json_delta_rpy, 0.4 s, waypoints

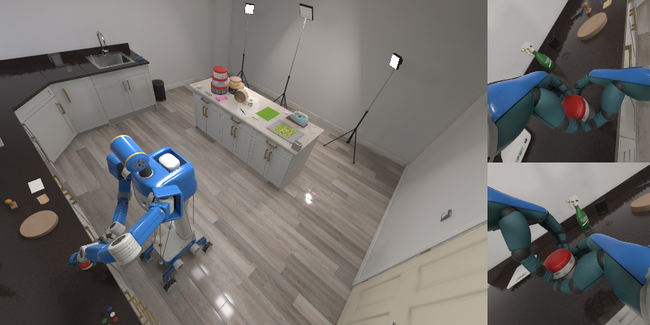R 534 47 175, 69 65 -31, 69 -73 0, 55, tips 15 12 124, 21 82 125, 4 82 125. L 537 48 208, 0 0 -100, -70 72 0, 56, tips 15 -10 124, 21 -81 125, 4 -81 125. Base. Camera 364 863 1527, -59 -37 -72, -64 76 12

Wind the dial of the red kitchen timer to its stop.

{"right": {"position": {"x": 0.9, "y": -1.6, "z": 0.7}, "rotation": {"roll": -0.1, "pitch": 0.1, "yaw": 2.8}, "grip": 0.41, "thumb": {"thumb_x": 4.3, "thumb_y": 45.0, "thumb_z": -14.0}, "index": {"index_x": -0.6, "index_y": -29.6, "index_z": -6.8}, "middle": {"middle_x": 1.0, "middle_y": -16.7, "middle_z": -4.0}}, "left": {"position": {"x": 1.6, "y": -1.6, "z": 1.0}, "rotation": {"roll": -0.1, "pitch": -0.2, "yaw": -21.0}, "grip": 0.43, "thumb": {"thumb_x": 0.4, "thumb_y": -11.4, "thumb_z": -0.7}, "index": {"index_x": -0.2, "index_y": 8.4, "index_z": -0.8}, "middle": {"middle_x": 0.3, "middle_y": 5.3, "middle_z": -1.0}}, "base": {"forward": 0.0, "left": -0.1, "turn_left": 0.0}}
